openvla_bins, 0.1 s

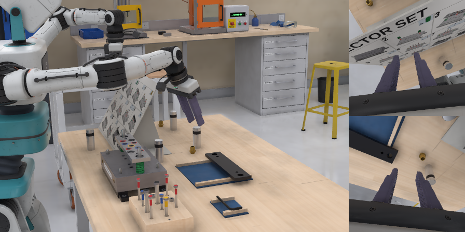R 73 14 1800, 33 80 49, -61 -21 76, 42. L -223 -128 2059, 3 96 27, 5 26 -96, 34. Base. Camera 636, -3 -96 -27

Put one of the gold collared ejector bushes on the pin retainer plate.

127 131 137 129 116 122 84 128 128 128 128 128 128 67 128 128 128
